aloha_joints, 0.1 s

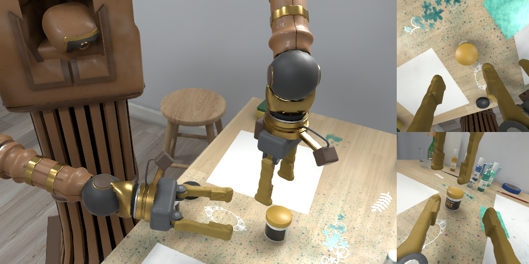R joints 51 -4 108 55 138 15 -95, 542 234 821, 33 93 -12, 94 -34 0, 72. L joints 125 26 16 82 -38 -49 -130, 533 331 857, -1 0 -100, 59 -81 0, 64. Torso joints 339. Camera 981 66 1314, -79 22 -57, 27 96 0
[2.175, 0.454, 0.280, 1.440, -0.662, -0.853, -2.262, 0.64, 0.884, -0.064, 1.893, 0.967, 2.414, 0.258, -1.650, 0.72, 0.339]

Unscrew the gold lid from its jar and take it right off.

[2.099, 0.464, 0.343, 1.340, -0.690, -0.891, -2.445, 0.64, 0.877, -0.073, 1.902, 0.959, 2.411, 0.257, -1.661, 0.72, 0.339]
